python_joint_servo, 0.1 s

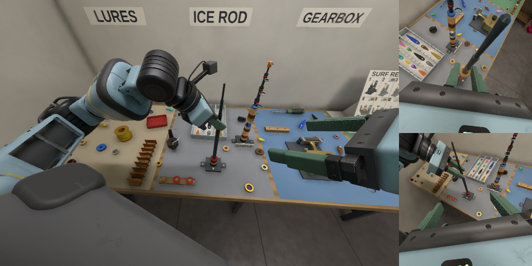R joints 119 47 -60 136 85 -67 33, 414 -51 332, 38 68 -63, 87 -49 0, 110. L joints 99 47 -53 129 70 -79 29, 496 114 242, 48 -48 -74, -72 -70 -1, 27. Torso joints 362. Base. Head 26 46. Camera 202 35 504, 63 30 -72, 44 -90 0
right.servo_j([2.081, 0.813, -1.040, 2.365, 1.480, -1.166, 0.571])
right.gripper.move(0.110)
left.servo_j([1.731, 0.816, -0.920, 2.245, 1.225, -1.372, 0.500])
left.gripper.move(0.027)
torso.move(0.362)
base.move(0.000, 0.000, 0.000)
head.move(0.452, 0.800)

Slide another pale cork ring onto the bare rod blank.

left.servo_j([1.667, 0.830, -0.943, 2.258, 1.163, -1.328, 0.492])
left.gripper.move(0.023)
